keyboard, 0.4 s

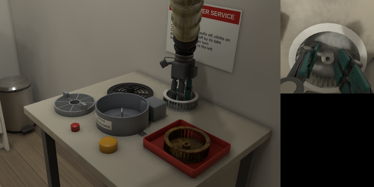R 160 508 1016, 0 100 0, 57 0 82, 42. Camera 532, 1 44 90, 100 -2 0

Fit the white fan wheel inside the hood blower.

> x30
